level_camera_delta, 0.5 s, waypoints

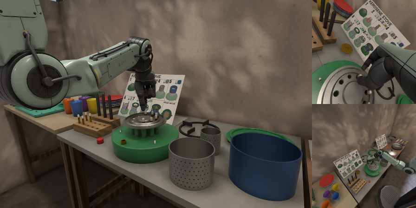R -58 193 737, 1 100 0, 13 0 99, 12, tips 19 34 149, 21 78 150, 9 53 79, -13 49 72. Base. Camera 357, -1 25 97, 100 3 0

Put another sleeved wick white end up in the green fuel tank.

R322498552499479500506t500496500i499504500m499500510r500499507
